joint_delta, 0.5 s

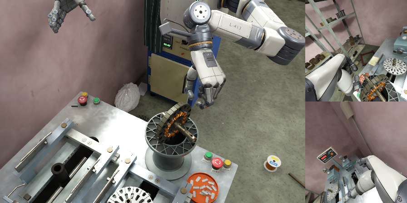R joints -30 78 49 141 -126 53 -59, 437 -227 386, 61 69 -39, 74 -67 -5, 96, tips 15 -12 123, 21 106 124, 4 106 125, -13 107 122, -28 104 102. L joints 89 46 -71 112 46 -115 112, 500 218 322, 31 -4 -95, -50 -85 -13, 6, tips 17 -32 107, 18 -62 108, 7 -44 74, -10 -40 66, -21 -39 60. Torso joints 627. Camera 945 332 843, -58 -31 -76, -49 87 2

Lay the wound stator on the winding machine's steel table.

R496496497502493496500500 L629411366418647500739499t500500500i500500500m500500500r500500499l499500499 T502
